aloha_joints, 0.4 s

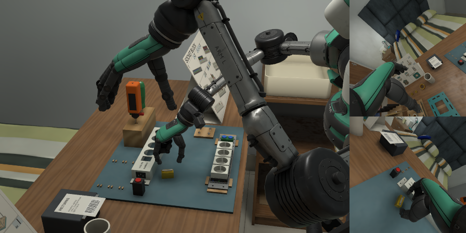R joints 83 44 -98 99 49 -51 56, 548 -107 71, -1 0 -100, 96 28 -1, 29, tips 15 16 124, 15 77 126, 6 44 74, -10 40 66, -21 39 59. L joints 93 56 -43 98 72 -105 31, 497 300 461, 0 -1 -100, -100 0 0, 96, tips 15 12 123, 21 -106 124, 4 -106 125, -13 -107 122, -28 -104 102. Torso joints 298. Base. Camera 286 948 775, 20 -87 -45, -98 -20 -3
[1.631, 0.986, -0.758, 1.711, 1.252, -1.839, 0.541, 1.00, 0.015, 0.012, 0.123, 0.021, -0.106, 0.124, 0.004, -0.106, 0.125, -0.013, -0.107, 0.122, -0.028, -0.104, 0.102, 1.451, 0.763, -1.711, 1.733, 0.854, -0.891, 0.969, 0.30, 0.015, 0.016, 0.124, 0.015, 0.077, 0.126, 0.006, 0.044, 0.074, -0.010, 0.040, 0.066, -0.021, 0.039, 0.059, 0.298, 0.000, 0.000, 0.000]

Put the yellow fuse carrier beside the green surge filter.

[1.631, 0.986, -0.757, 1.710, 1.252, -1.838, 0.540, 1.00, 0.015, 0.012, 0.123, 0.021, -0.106, 0.124, 0.004, -0.106, 0.125, -0.013, -0.107, 0.122, -0.028, -0.104, 0.102, 1.425, 0.739, -1.715, 1.698, 0.824, -0.865, 0.975, 0.30, 0.015, 0.017, 0.124, 0.015, 0.076, 0.125, 0.006, 0.043, 0.073, -0.010, 0.040, 0.066, -0.021, 0.040, 0.059, 0.299, 0.000, 0.000, 0.000]
